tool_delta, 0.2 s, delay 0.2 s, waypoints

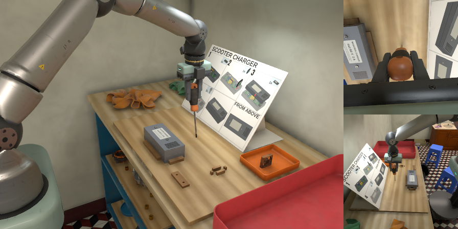R 78 420 976, 0 100 0, 89 0 46, 32. Camera 1391, 0 45 89, 100 -1 0

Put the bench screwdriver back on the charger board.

R569499538500500500497
